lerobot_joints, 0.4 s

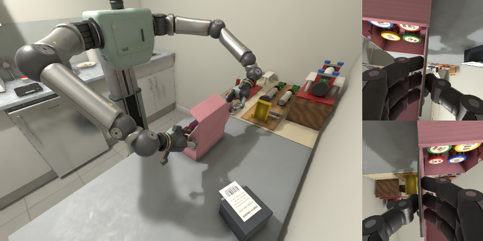R joints 91 39 -129 70 0 52 -23, 645 -131 166, 1 85 -53, -100 1 0, 0, tips 0 -10 144, 23 6 146, 0 6 147, -23 6 147. L joints 86 40 -117 63 -21 59 -37, 646 167 166, -4 -85 -53, 100 -2 -4, 0, tips 0 9 144, 23 -6 146, 0 -7 146, -23 -7 146. Torso joints 840. Base. Camera 954 -491 613, -57 57 -59, 73 69 -4
{"right_j1.pos": 91.2, "right_j2.pos": 38.7, "right_j3.pos": -128.6, "right_j4.pos": 70.3, "right_j5.pos": -0.4, "right_j6.pos": 51.7, "right_j7.pos": -22.5, "right_grip.pos": 0, "right_thumb_x.pos": 0.0, "right_thumb_y.pos": -9.7, "right_thumb_z.pos": 144.4, "right_index_x.pos": 23.0, "right_index_y.pos": 6.1, "right_index_z.pos": 146.3, "right_middle_x.pos": 0.0, "right_middle_y.pos": 6.0, "right_middle_z.pos": 146.6, "right_ring_x.pos": -23.0, "right_ring_y.pos": 6.0, "right_ring_z.pos": 146.6, "left_j1.pos": 86.4, "left_j2.pos": 40.3, "left_j3.pos": -116.8, "left_j4.pos": 63.2, "left_j5.pos": -21.1, "left_j6.pos": 59.0, "left_j7.pos": -37.5, "left_grip.pos": 0, "left_thumb_x.pos": 0.0, "left_thumb_y.pos": 8.6, "left_thumb_z.pos": 144.1, "left_index_x.pos": 23.0, "left_index_y.pos": -6.2, "left_index_z.pos": 146.1, "left_middle_x.pos": 0.0, "left_middle_y.pos": -6.6, "left_middle_z.pos": 146.4, "left_ring_x.pos": -23.0, "left_ring_y.pos": -7.0, "left_ring_z.pos": 146.0, "t1.pos": 840.0, "forward.pos": 0.0, "left.pos": 0.0, "turn_left.pos": 0.0}

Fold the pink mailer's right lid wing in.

{"right_j1.pos": 90.4, "right_j2.pos": 47.6, "right_j3.pos": -124.2, "right_j4.pos": 85.2, "right_j5.pos": -2.4, "right_j6.pos": 33.3, "right_j7.pos": -19.0, "right_grip.pos": 0, "right_thumb_x.pos": 0.0, "right_thumb_y.pos": 4.0, "right_thumb_z.pos": 137.7, "right_index_x.pos": 23.0, "right_index_y.pos": -1.6, "right_index_z.pos": 143.2, "right_middle_x.pos": 0.0, "right_middle_y.pos": -2.9, "right_middle_z.pos": 142.7, "right_ring_x.pos": -23.0, "right_ring_y.pos": -1.9, "right_ring_z.pos": 143.4, "left_j1.pos": 82.4, "left_j2.pos": 51.7, "left_j3.pos": -108.9, "left_j4.pos": 81.3, "left_j5.pos": -18.1, "left_j6.pos": 38.3, "left_j7.pos": -30.5, "left_grip.pos": 0, "left_thumb_x.pos": 0.0, "left_thumb_y.pos": -4.9, "left_thumb_z.pos": 137.2, "left_index_x.pos": 23.0, "left_index_y.pos": 1.9, "left_index_z.pos": 142.0, "left_middle_x.pos": 0.0, "left_middle_y.pos": 2.9, "left_middle_z.pos": 142.4, "left_ring_x.pos": -23.0, "left_ring_y.pos": 1.5, "left_ring_z.pos": 143.0, "t1.pos": 840.8, "forward.pos": 0.1, "left.pos": -0.2, "turn_left.pos": 0.0}
